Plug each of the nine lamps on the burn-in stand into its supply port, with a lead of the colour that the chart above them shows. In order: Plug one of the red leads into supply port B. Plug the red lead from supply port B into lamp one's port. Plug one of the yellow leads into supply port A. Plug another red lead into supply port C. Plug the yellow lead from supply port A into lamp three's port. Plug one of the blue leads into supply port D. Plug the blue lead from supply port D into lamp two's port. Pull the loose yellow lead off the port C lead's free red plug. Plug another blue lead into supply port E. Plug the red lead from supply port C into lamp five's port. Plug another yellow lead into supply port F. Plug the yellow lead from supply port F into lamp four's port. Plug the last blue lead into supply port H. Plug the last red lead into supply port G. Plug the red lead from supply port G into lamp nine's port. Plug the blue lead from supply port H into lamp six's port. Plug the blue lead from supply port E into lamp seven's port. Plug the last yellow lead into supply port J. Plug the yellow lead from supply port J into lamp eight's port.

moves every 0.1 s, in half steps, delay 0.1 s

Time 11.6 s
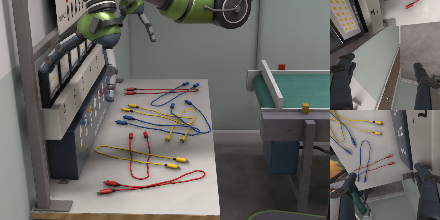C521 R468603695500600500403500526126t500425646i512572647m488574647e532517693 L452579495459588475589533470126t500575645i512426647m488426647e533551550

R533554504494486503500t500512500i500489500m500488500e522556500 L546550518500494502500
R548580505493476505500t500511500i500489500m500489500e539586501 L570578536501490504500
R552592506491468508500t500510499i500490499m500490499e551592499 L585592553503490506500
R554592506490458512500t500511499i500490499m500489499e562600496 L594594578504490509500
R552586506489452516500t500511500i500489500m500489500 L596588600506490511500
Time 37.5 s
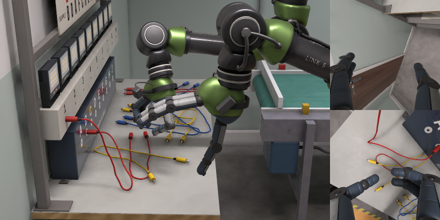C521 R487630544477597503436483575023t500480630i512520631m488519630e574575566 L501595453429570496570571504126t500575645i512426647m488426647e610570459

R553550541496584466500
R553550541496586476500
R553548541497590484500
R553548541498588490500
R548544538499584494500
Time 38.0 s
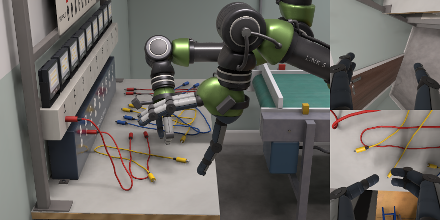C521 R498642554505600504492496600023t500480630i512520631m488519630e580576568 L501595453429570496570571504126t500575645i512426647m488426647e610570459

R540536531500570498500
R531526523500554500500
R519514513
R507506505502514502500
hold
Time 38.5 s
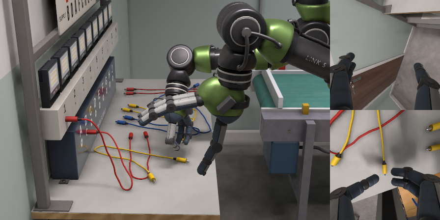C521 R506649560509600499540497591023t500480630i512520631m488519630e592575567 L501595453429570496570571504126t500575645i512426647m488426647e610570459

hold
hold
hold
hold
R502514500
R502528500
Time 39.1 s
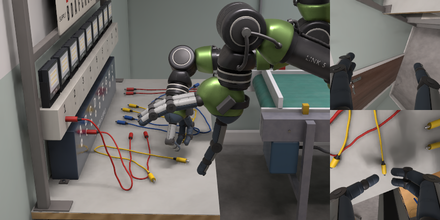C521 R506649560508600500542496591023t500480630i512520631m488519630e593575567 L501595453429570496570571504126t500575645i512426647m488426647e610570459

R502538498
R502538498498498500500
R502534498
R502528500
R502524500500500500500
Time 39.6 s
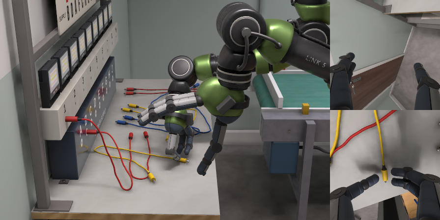C521 R506657559508600499541497591023t500480630i512520631m488519630e591575567 L501595453429570496570571504126t500575645i512426647m488426647e610570459

R502520500t500505499i500495499m500496500
R500518500m500495500
R500514500t500505500i500495500m500495500
R502512502t500504501i500495500m500495500
Ri500495500m500495500
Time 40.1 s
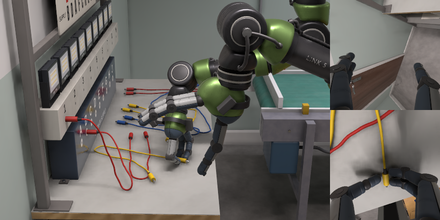C521 R506660559508600499541497591014t500484628i512515631m488515630e589575567 L501595453429570496570571504126t500575645i512426647m488426647e610570459

Rt500503501i500495500m500495500
Rt500501501i500495500m500501500
Rt500502499i500498499m500498499
Rt500509495i500494496m500494496
Rt500514491i500490494m500489494
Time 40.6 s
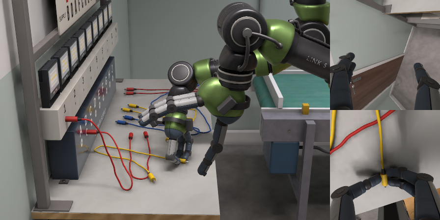C521 R506660559508600499541498591009t500485628i512511630m488512630e589575567 L501595453429570496570571504126t500575645i512426647m488426647e610570459

Rt500514491i500490494m500489494
Rt500513493
hold
hold
R503500504
R503492504
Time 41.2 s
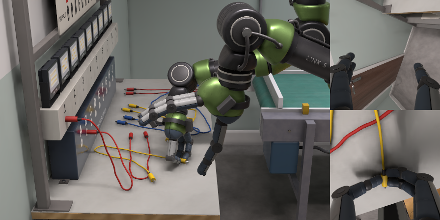C521 R506661559508600500541497591005t500487626i512510629m488510629e589575567 L501595453429570496570571504126t500575645i512426647m488426647e610570459

R501482504
R496470503500494500500t500510495i500491495m500491495
R486466499500472500500t500507497i500493496m500493496
R475468497500448500500
R464474495500426500500
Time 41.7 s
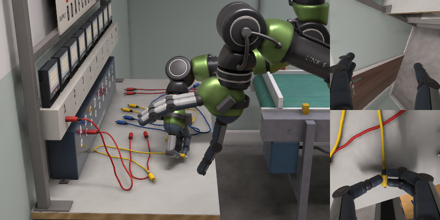C521 R504656560508600500533497594006t500487627i512511630m488510630e589575567 L501595453429570496570571504126t500575645i512426647m488426647e610570459

R460480495500414500500
R458484494502408502500
R460484491503406504500
R460484491503408507500t500509494i500492495m500492495
R462484491504408509500t500511493i500490494m500491494
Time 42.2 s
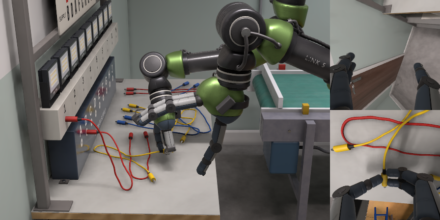C521 R496652558504600507468495595006t500487627i512510630m488510630e573575568 L500595453429570496570571504126t500575645i512426647m488426647e610570459

R462484493505408513500t500512493i500489494m500490494
R462484493507408517500t500509496i500492496m500492496
R462484493510406519500t500507496i500493496m500493496
R464484493512406520500
R462484493514404520500t500507496
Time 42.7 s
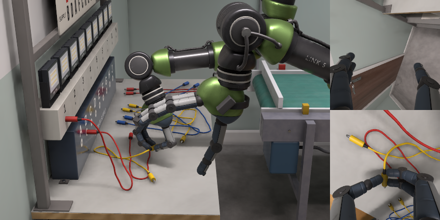C521 R487649557487599509416484552006t500488627i512511630m488510630e564574567 L501595453429570496570571504126t500575645i512426647m488426647e610570459

R462484493517404517500
R460484493518402511500
R460484493521402504500
R460484493522402496500t500510495i500490495m500491495
R458484494521404492500t500511493i500489494m500490494
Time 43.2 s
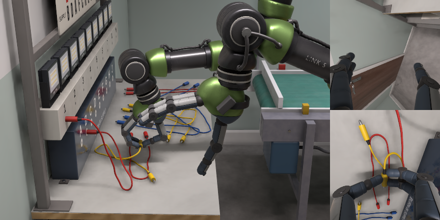C521 R477646555472596505406474480006t500488627i512510630m488510629e561573564 L501595453429570496570571504126t500575645i512426647m488426647e610570459

R458484494520406486500t500513492i500488493m500489493
R458484494517406484500m500489494
R458484494515406485500t500512493
R460484493513408485500
R460484493510408488500
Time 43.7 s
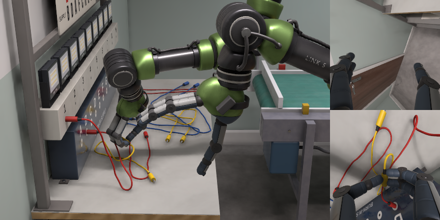C521 R468643554480598500441488420005t500488627i512510630m488510630e552570560 L500595453429570496570571504126t500575645i512426647m488426647e610570459

R458484494508410490500t500511494i500489494m500490494
R449492497505418495500t500509496i500490495m500491495
R441500499504430497500t500510495
R437510502502456500500t500512493i500489493m500489493
R445514502500478500500t500513492i500488493
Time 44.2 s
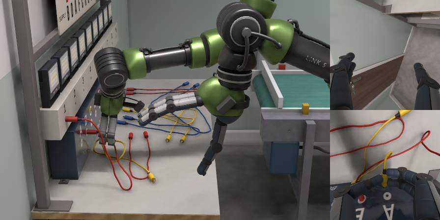C521 R457641552488599495498494400005t500488627i512510630m488510630e546567558 L501595453429570496570571504126t500575645i512426647m488426647e610570459

R464512501m500488493
R484504501500498500500i500487493
R496500501t500511494i500488494m500489494
Rt500508496i500491495m500492495
hold
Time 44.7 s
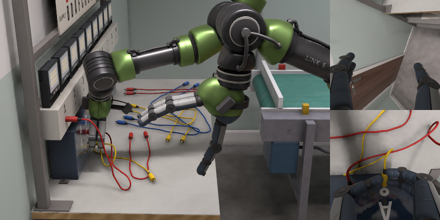C521 R450643553489599494504495400005t500488627i512510630m488510630e539564557 L501595453429570496570571504126t500575645i512426647m488426647e610570459

hold
R492500501
R484500503500500502500
R480500504
R480496502
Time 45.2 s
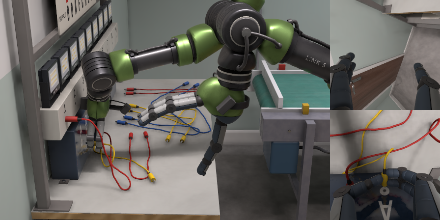C521 R449643553488599494504495400005t500488628i512510630m488510630e537563557 L501595453429570496570571504126t500575645i512426647m488426647e610570459

R482496501
R482494501
R482494503
R480494504t500510494i500489493m500490494
Rt500512493m500489493
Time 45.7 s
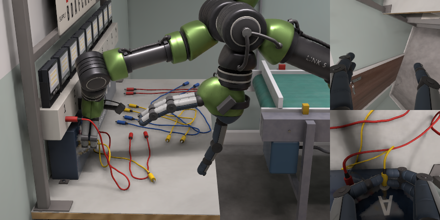C521 R445643553488599495504495400005t500488628i512510630m488510630e533560556 L501595453429570496570571504126t500575645i512426647m488426647e610570459

Rt500513492i500487492m500488493
R490496502
hold
Rm500488492
R494496501t500510494i500490494m500491494
R498496500t500503498i500496498m500497498
R504496499t500499500i500501500m500501500
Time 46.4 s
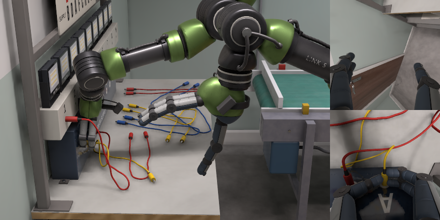C521 R444643553488599495504495400005t500488628i512510630m488510630e531559556 L501595453429570496570571504126t500575645i512426647m488426647e610570459

R506496501t500498500i500502500m500502500
Rt500497500i500503500m500503500
Rt500496500i500504500m500504500
R504494499t500493501i500507500m500508500
R512484500t500496501
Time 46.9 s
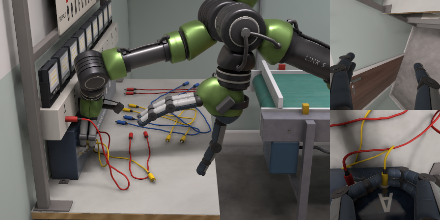C521 R444643553488599495504495400012t500484628i512514631m488513630e533560556 L500595453429570496570571504126t500575645i512426647m488426647e610570459

R521472504500504500500
R532470518500516500500t500499501
R540474537498534498500
R548488560498558498500
R550500580498576498500
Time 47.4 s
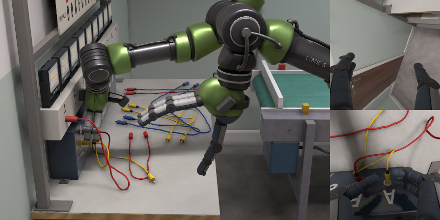C521 R449638556487599495495495400023t500480629i512519631m488520630e538563558 L501595453429570496570571504126t500575645i512426647m488426647e610570459

R554510590498586500500
R552512594496590501500
R555512596496590503500
R555512596495590505500
R555514596495590505500
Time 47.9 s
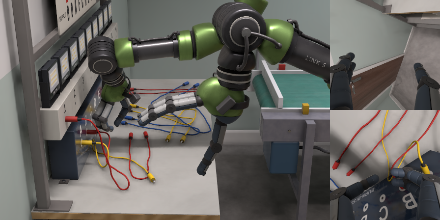C521 R458639572485599500443492418023t500480629i512520631m488520630e542566565 L501595453429570496570571504126t500575645i512426647m488426647e610570459

R550518592495590505500
R540528584494586503500
R530538572494582499500
R517540556495568493500
R507536539496552489500
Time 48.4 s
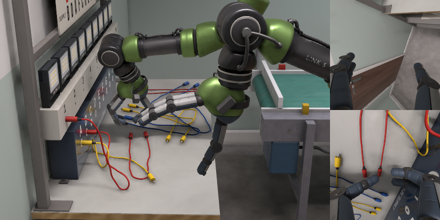C521 R469645594485599507404487477023t500480629i512520631m488520630e543566574 L501595453429570496570571504126t500575645i512426647m488426647e610570459

R502522520496532491500
hold
R504500501
hold
hold
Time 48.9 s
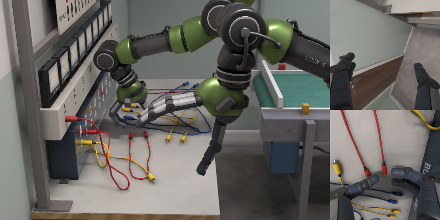C521 R470650599492599507400492502023t500480629i512520631m488520630e536562578 L500595453429570496570571504126t500575645i512426647m488426647e610570459

R500512500
R498524500502498500500
R498534498
R498534498
R500532500500498500500
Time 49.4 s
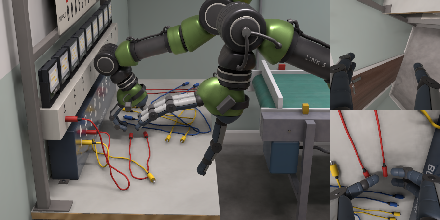C521 R469653599492599508400492501023t500480629i512520631m488520630e533560578 L501595453429570496570571504126t500575645i512426647m488426647e610570459

R500526500
R502522500
R502520500t500504500i500496500m500496500
R502518500t500505500i500495500m500495500
R502516500i500495500
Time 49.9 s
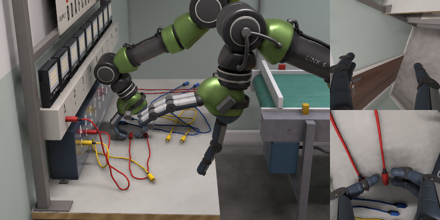C521 R469660599493599508400493500022t500480629i512519631m488519630e527556580 L501595453429570496570571504126t500575645i512426647m488426647e610570459

Rt500504501i500495500m500495500
Ri500495500m500495500
Ri500495500m500495500
Rt500498502i500495500m500501500
Ri500495500
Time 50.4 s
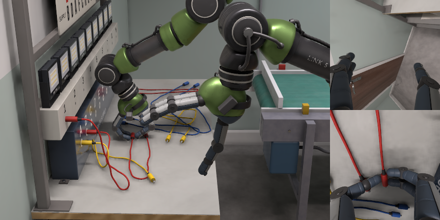C521 R470660599493599508400493500011t500484627i512511631m488512630e524553580 L501595453429570496570571504126t500575645i512426647m488426647e610570459

Rt500498502i500500499m500499500
Rt500505499i500496498m500494498
Rt500511495i500492495m500489495
Rt500515492i500489493m500488493
Rt500513494
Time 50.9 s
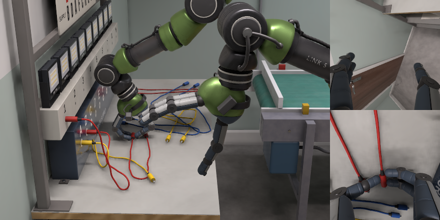C521 R470661599493599508400493500007t500484626i512507629m488509629e524553580 L501595453429570496570571504126t500575645i512426647m488426647e610570459

Ri500491496m500491495
Rt500511496
R502500498
R500492498
R499482496
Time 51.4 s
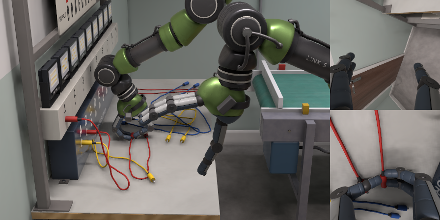C521 R469661599492599508400492500005t500486625i512507628m488508629e524554580 L501595453429570496570571504126t500575645i512426647m488426647e610570459

R499470494502494502500t500512494i500490494m500490494
R500460488502472500500t500509496i500491495m500492495
R497456482502448500500m500492496
R490458479502426500500t500510495i500490495m500490495
R488462478504412499500t500512494i500489494m500489494
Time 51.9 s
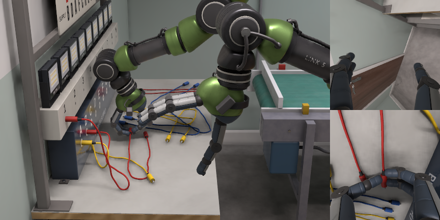C521 R468656598492599508401492491005t500486626i512508630m488509630e533560577 L500595453429570496570571504126t500575645i512426647m488426647e610570459

R485466476504406499500t500513493i500488493m500488493
R485466476504406499500
R485466476504406501500
R485466476504404501500t500511494m500489494
R485466476504404501500t500509496i500490495m500491495
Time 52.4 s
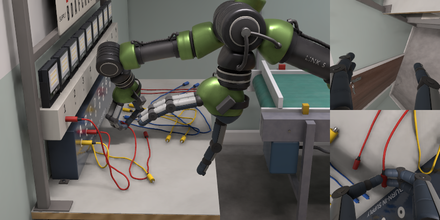C521 R465647592488599502432493427004t500487626i512508630m488509630e542566571 L500595453429570496570571504126t500575645i512426647m488426647e610570459

R484466479504406501500
R472476481502414502500t500509495
R459486485502426502500t500509495
R449500491500452502500i500491494
R449510497500476502500
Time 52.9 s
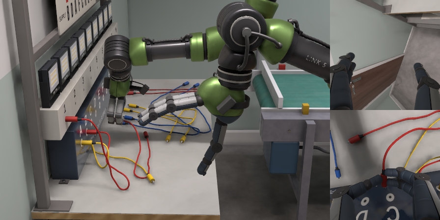C521 R459641588488599496493495400005t500487627i512508631m488509631e550569569 L501595453429570496570571504126t500575645i512426647m488426647e610570459

R465512500
Rt500510495i500490494m500490495
Rt500509495i500491494m500491495
hold
hold
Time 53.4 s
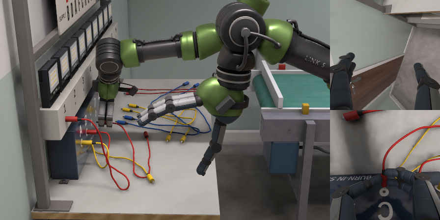C521 R452643587488599495504495400005t500487627i512508631m488509631e544567569 L500595453429570496570571504126t500575645i512426647m488426647e610570459

R494500501500504500500
R486500501500506500500
R480498502500506500500
R482498499
R482494501
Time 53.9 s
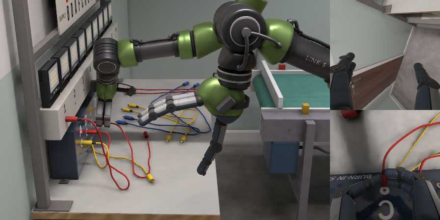C521 R450643587488599495501495400005t500487627i512508631m488509631e541566569 L501595453429570496570571504126t500575645i512426647m488426647e610570459

R484494501
R482494501
R480494502t500511494i500489494m500490494
Rt500512493i500488493m500488493
Rt500513492i500487492m500487492
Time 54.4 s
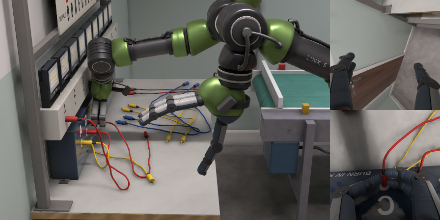C521 R447643588489599495500495400004t500487627i512508631m488509631e537563569 L501595453429570496570571504126t500575645i512426647m488426647e610570459

hold
Rt500513492
hold
hold
R498496500t500511493i500490493m500490493
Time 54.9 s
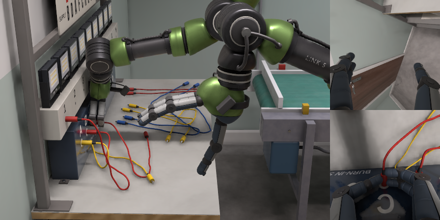C521 R446643588489599495500495400004t500487627i512508631m488509631e536563569 L501595453429570496570571504126t500575645i512426647m488426647e610570459

R504496499t500503498i500499497m500499497
R506496501t500495502i500509500m500508500
Rt500492503i500511500m500510500
Rt500492503i500511501m500511501
R504496499i500506500m500506500
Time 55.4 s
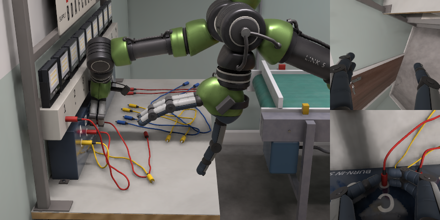C521 R447643588488599495500495400017t500482629i512516630m488516631e537563569 L500595453429570496570571504126t500575645i512426647m488426647e610570459

R508488499t500499500i500502500m500502500
R516474499
R528468497498510502500
R537468493498528502500
R544476488498552502500
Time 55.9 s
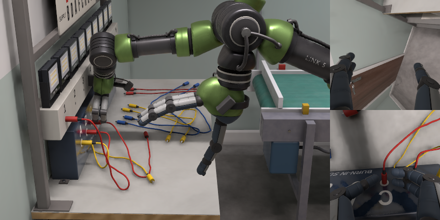C521 R450639587487599495497495400024t500479629i512520630m488520631e540565569 L500595453429570496570571504126t500575645i512426647m488426647e610570459

R545486481497572505500
R547494477495584507500
R546498475494590511500
R546500473492590514500
R545502471489590518500
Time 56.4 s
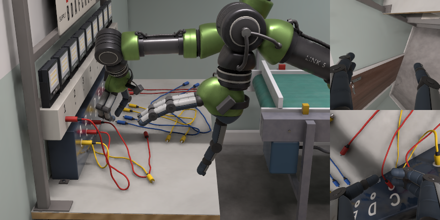C521 R459636583480598501445490417024t500479629i512520630m488520631e546568568 L500595453429570496570571504126t500575645i512426647m488426647e610570459

R541504468486592521500
R536508463482592522500
R531510460479594520500
R526512456479596518500
R524512455478598512500
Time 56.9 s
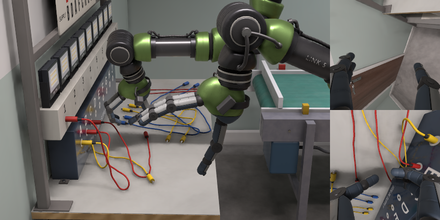C521 R467638576468594508408471474024t500479629i512520630m488520631e554571567 L501595453429570496570571504126t500575645i512426647m488426647e610570459

R522512453476598504500
R522510453477598496500
R520510455477598488500
R520510455481596483500
R520512455482596479500
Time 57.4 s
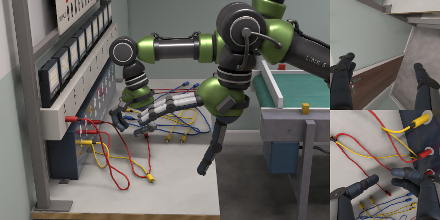C521 R472641566477596515416473547024t500479629i512520630m488520631e556571567 L501595453429570496570571504126t500575645i512426647m488426647e610570459

R520512455486594478500
R520512455488594480500
R520512455493594483500
R520510455496594489500
R522512455497594493500
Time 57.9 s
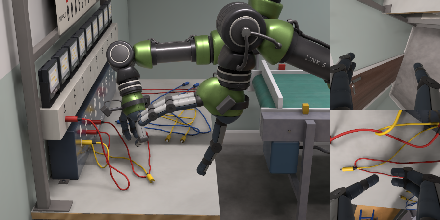C521 R476644556502599514465487593024t500479629i512520630m488520631e553571567 L501595453429570496570571504126t500575645i512426647m488426647e610570459

R524512455497594494500
R522512455500594498500
R522512455500594498500
R522512455500594500500
R524512455500594500500
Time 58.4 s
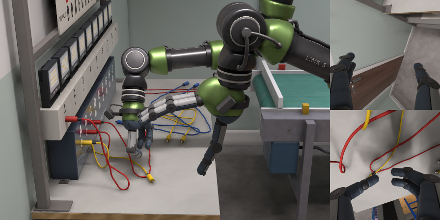C521 R481646546514599508534488593024t500479629i512520630m488520631e562573566 L501595453429570496570571504126t500575645i512426647m488426647e610570459

R522510457500592502500
R523510459500588502500
R518508464500576500500
R515506471500560500500
R508504480500538500500
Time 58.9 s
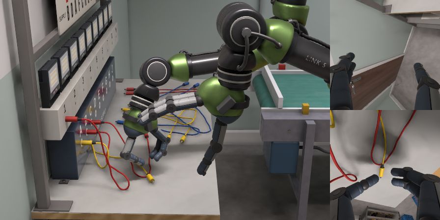C521 R485649537517599498583487554024t500479629i512520630m488520631e573575565 L501595453429570496570571504126t500575645i512426647m488426647e610570459

R506502491500520500500
hold
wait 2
R502500500
R507508493
R509522484
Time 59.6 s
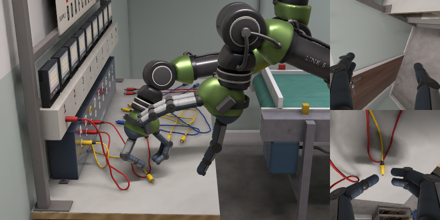C521 R486649535516599496590487543024t500479629i512520630m488520631e575575565 L501595453429570496570571504126t500575645i512426647m488426647e610570459

R509540484
R506554489
R499548504
R493532516500500502500
R493516518
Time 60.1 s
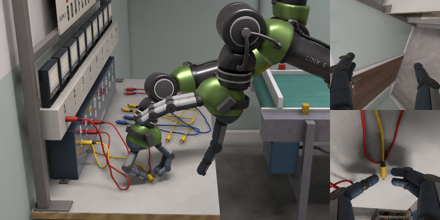C521 R487658533517599496589487543024t500479629i512520630m488520631e573575565 L501595453429570496570571504126t500575645i512426647m488426647e610570459

R498510511t500504500i500496500m500496500
R503514506t500504501i500495500m500495500
R505518503t500504501i500495500m500495500
R507518505t500503501i500495500m500495500
Rt500503502i500495500m500495500
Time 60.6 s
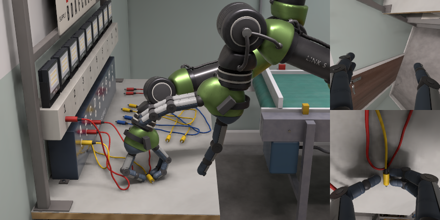C521 R485660534515599496590489543014t500484628i512516630m488516631e572575565 L501595453429570496570571504126t500575645i512426647m488426647e610570459

Ri500495500m500495500
Rt500502502i500495500m500495500
Rt500501501i500498499m500497499
Rt500507497i500493496m500493496
Rt500513492i500489493m500488493
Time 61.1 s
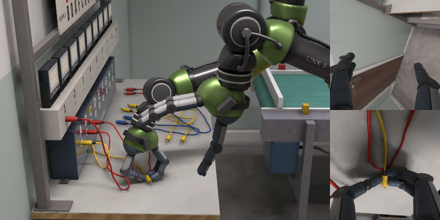C521 R484660534514599496590489543007t500487628i512511631m488511631e571575564 L501595453429570496570571504126t500575645i512426647m488426647e610570459

Rt500514491i500488492m500488492
Rt500513493i500489494m500488493
hold
hold
R509502506
